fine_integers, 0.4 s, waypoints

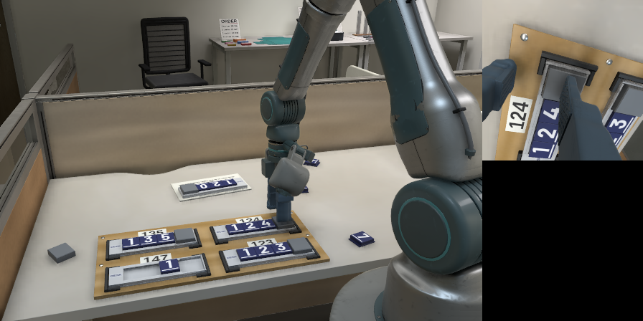R 442 23 36, -11 2 -99, -98 17 11, 52. Base. Camera -323 473 532, 84 -38 -38, -41 -91 0
44193,2334,3609,19752,-23462,-1372,5195,0,0,0

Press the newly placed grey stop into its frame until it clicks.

43528,2369,4178,19739,-23458,-1373,5195,6,-14,-1
